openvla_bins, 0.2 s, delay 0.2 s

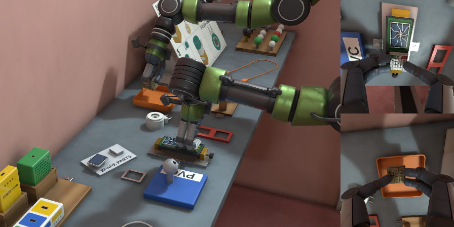R -62 -90 1491, -19 82 54, 35 -45 82, 22, tips 0 -20 129, 12 20 131, -12 20 131. L 53 74 1232, -5 83 56, 36 -50 78, 22, tips 0 20 129, 12 -19 131, -12 -19 131. Camera 712, 2 -87 -49

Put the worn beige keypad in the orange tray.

128 143 136 128 128 128 15 128 128 128 128 128 128 128 128 128 129 130 129 128 128 128 15 128 128 128 128 128 128 128 128 128
